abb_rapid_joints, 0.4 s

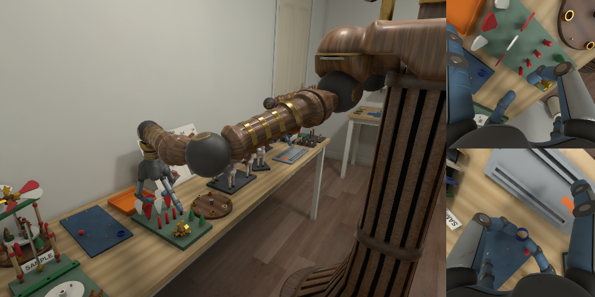R joints 61 79 -106 81 74 -82 -56, 681 -536 81, -10 -17 -98, 15 97 -19, 25, tips 0 -22 163, 128 0 171, 0 23 162, -131 0 170. L joints 72 76 -95 94 76 -86 108, 648 519 146, -1 0 -100, -8 -100 0, 39, tips 0 30 163, 143 0 160, 0 -29 163, -146 0 157. Torso joints 386. Base. Camera -140 1082 711, 58 -73 -35, -79 -62 -2
T_ROB_R: MoveAbsJ [60.9,79.4,-106.2,81.2,74.5,-81.8,-56.2], vmax, fine, tool0;
T_ROB_R: g_MoveTo 25.3;
T_ROB_R: Set_thumb [0.0,-21.8,162.8];
T_ROB_R: Set_index [127.9,-0.1,170.6];
T_ROB_R: Set_middle [-0.2,23.1,162.0];
T_ROB_R: Set_ring [-131.2,0.2,169.6];
T_ROB_L: MoveAbsJ [72.3,76.1,-95.3,93.8,76.0,-86.0,108.0], vmax, fine, tool0;
T_ROB_L: g_MoveTo 39.4;
T_ROB_L: Set_thumb [0.0,29.6,163.1];
T_ROB_L: Set_index [142.9,0.2,160.4];
T_ROB_L: Set_middle [0.2,-29.3,162.5];
T_ROB_L: Set_ring [-146.2,-0.2,157.4];
Set_torso [386.3];
Set_base [0.0,0.0,0.0];

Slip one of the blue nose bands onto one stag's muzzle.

T_ROB_R: MoveAbsJ [71.9,79.9,-109.9,99.8,73.2,-78.1,-73.4], vmax, fine, tool0;
T_ROB_R: g_MoveTo 10.7;
T_ROB_R: Set_thumb [0.0,-20.4,161.2];
T_ROB_R: Set_index [127.2,-0.1,171.1];
T_ROB_R: Set_middle [-0.1,19.7,160.2];
T_ROB_R: Set_ring [-135.2,0.2,165.9];
T_ROB_L: MoveAbsJ [72.2,76.0,-95.4,93.7,75.9,-85.9,107.9], vmax, fine, tool0;
T_ROB_L: g_MoveTo 40.1;
T_ROB_L: Set_thumb [0.0,30.2,162.6];
T_ROB_L: Set_index [146.6,0.2,156.7];
T_ROB_L: Set_middle [0.2,-29.7,162.7];
T_ROB_L: Set_ring [-146.4,-0.2,157.1];
Set_torso [387.6];
Set_base [0.1,0.0,0.0];
